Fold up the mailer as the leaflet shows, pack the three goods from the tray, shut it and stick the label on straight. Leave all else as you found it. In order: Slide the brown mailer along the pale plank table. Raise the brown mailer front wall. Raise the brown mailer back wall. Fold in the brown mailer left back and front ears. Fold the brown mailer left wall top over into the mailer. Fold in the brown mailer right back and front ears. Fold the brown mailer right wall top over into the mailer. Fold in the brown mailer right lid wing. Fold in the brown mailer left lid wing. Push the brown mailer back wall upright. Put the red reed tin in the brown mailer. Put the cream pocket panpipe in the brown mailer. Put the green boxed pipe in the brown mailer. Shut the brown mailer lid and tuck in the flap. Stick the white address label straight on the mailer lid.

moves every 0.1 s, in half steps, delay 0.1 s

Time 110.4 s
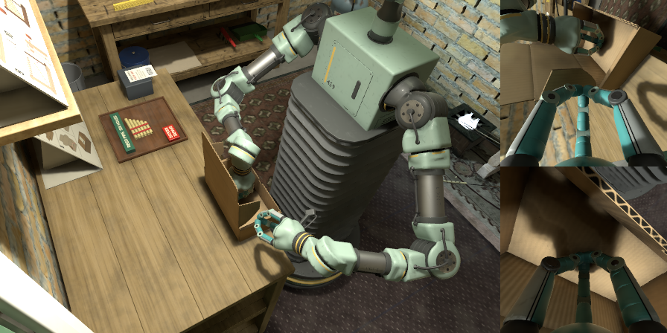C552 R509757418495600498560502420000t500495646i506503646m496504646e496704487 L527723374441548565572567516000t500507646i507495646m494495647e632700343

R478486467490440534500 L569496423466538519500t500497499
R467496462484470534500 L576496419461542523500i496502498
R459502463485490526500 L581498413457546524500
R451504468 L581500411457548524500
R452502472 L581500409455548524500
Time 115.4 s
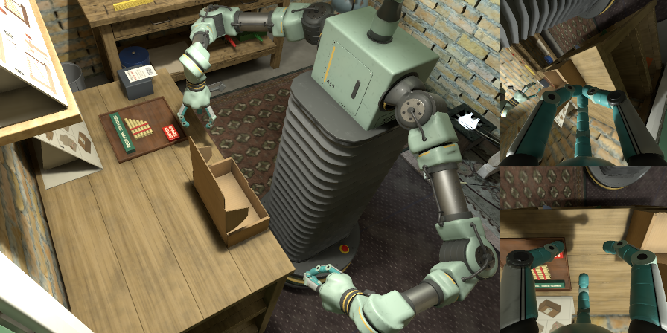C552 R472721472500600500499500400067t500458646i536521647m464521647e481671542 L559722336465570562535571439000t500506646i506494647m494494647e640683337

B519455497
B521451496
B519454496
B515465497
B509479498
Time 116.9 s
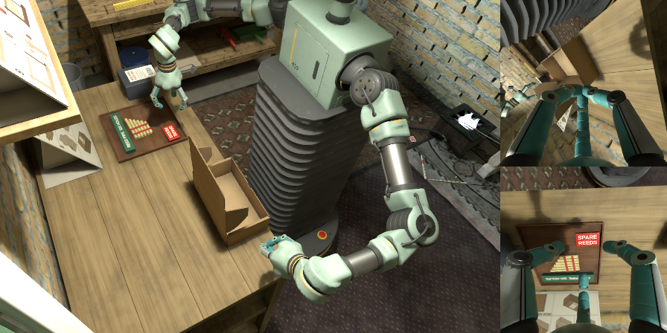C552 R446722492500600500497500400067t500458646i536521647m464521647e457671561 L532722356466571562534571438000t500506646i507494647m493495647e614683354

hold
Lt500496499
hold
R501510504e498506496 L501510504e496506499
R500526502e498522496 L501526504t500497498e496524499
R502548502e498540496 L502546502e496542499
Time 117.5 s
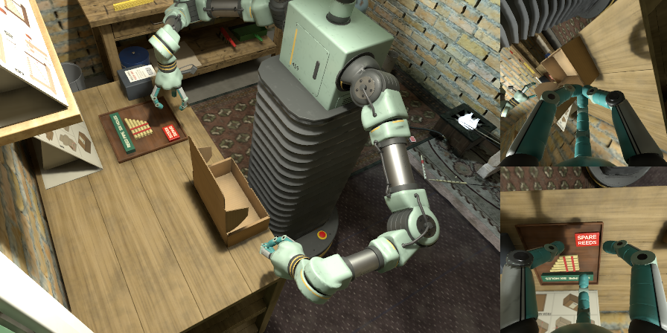C552 R447722492500600500497500400067t500458646i536521647m464521647e457672561 L532723355466571562534571438000t500505647i507494647m493494647e614684354

R502562502e498552496 L502560502e494554499
R500566502e500556498 L502564502e494558501
R500560502e500552498 L501558504e494554501
R500548502e498544496 L501548504e496546499
R502532504e496532497 L501532504e497534494
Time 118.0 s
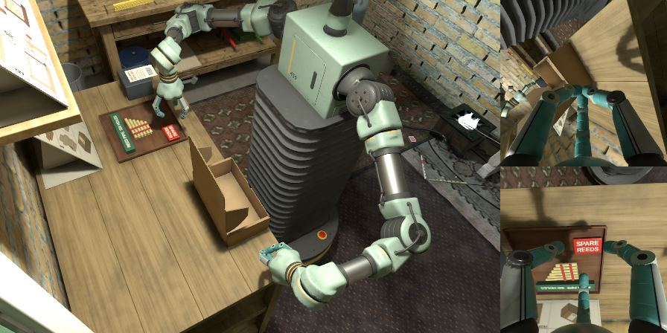C552 R447734492500600500497500400067t500458646i536521647m464521647e458683561 L532734355466571562534571438000t500505646i507494647m493494647e614695354

Le497518494
hold
hold
hold
R500504502
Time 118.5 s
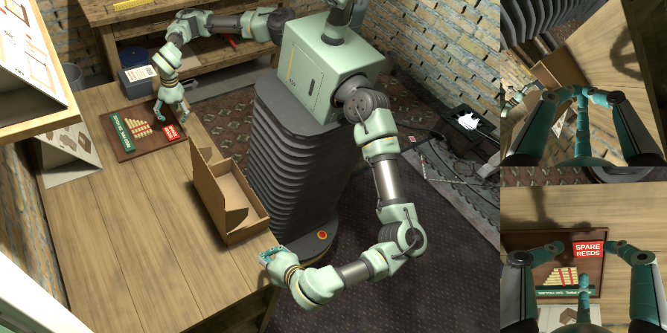C552 R447737492500600500497500400067t500458646i536521647m464521647e457687561 L532738355466571562534571438000t500505646i507494647m493494647e614699354

hold
R500498500500504500500
R494482497500522500500
R487466492500542500500 L502500502
R482460488500562500500
R480464486500572500500
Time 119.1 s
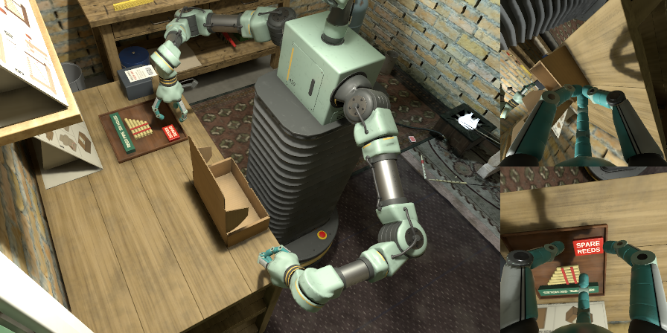C552 R446735491500600500486500401067t500458646i536521647m464521647e456685560 L532738355466571562534571438000t500505646i507494647m493494647e614699354

R478482485500578500500
R476504485500580500500
R476532485498580500500 Li495503497
R478550485498578500500e497520478
R482558488498564500500
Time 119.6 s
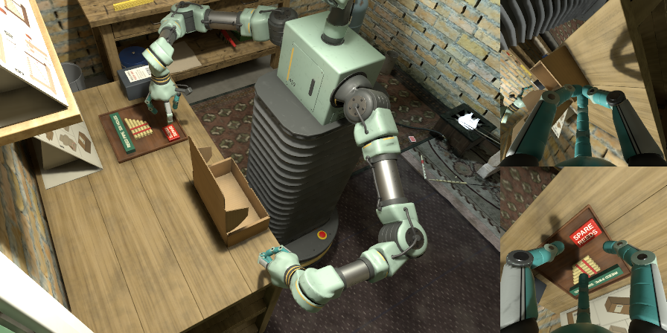C552 R441732487500600500435500424067t500458646i536521647m464521647e454679556 L532738355466571562534571438000t500505646i507494647m493494647e614699354

R487552492500548500500
R494534497
R498516500
hold
hold
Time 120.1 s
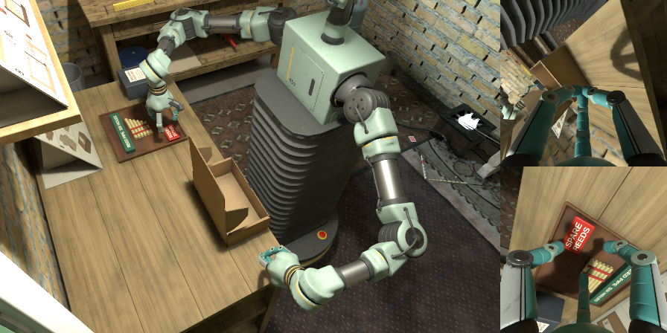C552 R438741485500600500414501449067t500458646i536521647m464521647e454683554 L532738355466571562534571438000t500506646i506494647m493494647e614699354

Rt500496501i498499500
Rt500487501i492495500m508495500
Rt500488500
hold
hold
hold
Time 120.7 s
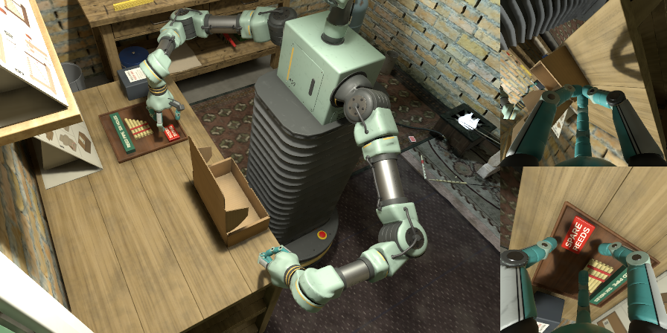C552 R438741485500600500414500449064t500446647i529516647m471517647e454683554 L532738355466571562534571438000t500506646i506494647m493494647e614699354

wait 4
R500532502
R500560502
R501576504
R501570504
R501554504
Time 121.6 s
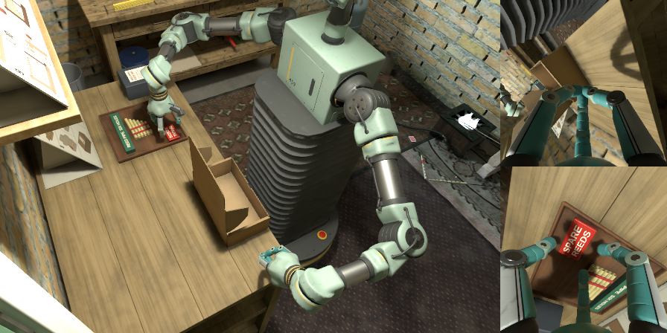C552 R438748485501600500414501449063t500446646i528516647m472516647e455688553 L532738355466571562534571438000t500506646i506494647m493494647e614699354

R500538502
R500520502
R500510502
hold
hold
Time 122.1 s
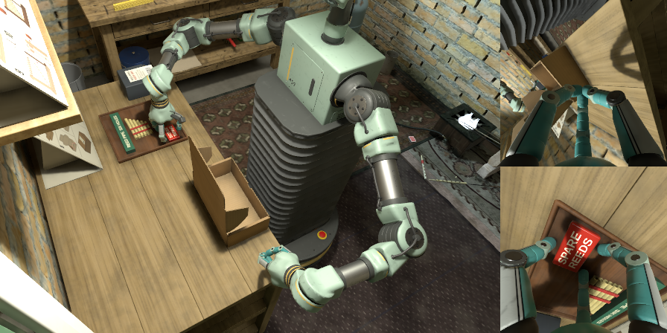C552 R438756485500600500414500449063t500446646i528516647m472516647e456692553 L532738355466571562534571438000t500506646i506494647m493494647e614699354

hold
Rt500511500i496498501m504498501
hold
Rt500510500
Rt500509501i496498501m504498501
Rt500508501
